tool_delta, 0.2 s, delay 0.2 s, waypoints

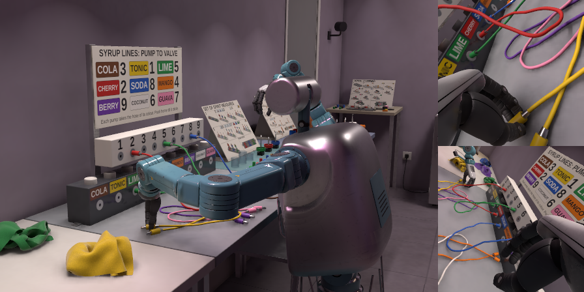R 187 233 2063, -16 98 -12, -87 -19 -45, 25, tips 15 27 125, 24 66 125, 6 67 126. L -203 505 1449, -7 100 0, 21 2 -98, 10, tips 14 -33 124, 24 -58 125, 6 -59 125. Base. Camera 520, 0 18 98, 100 0 0

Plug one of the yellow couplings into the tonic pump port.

R499500500500500500499t500500500i500500500m500499500 L500500500500500500490t504469486i497515494m499515493 B500500500
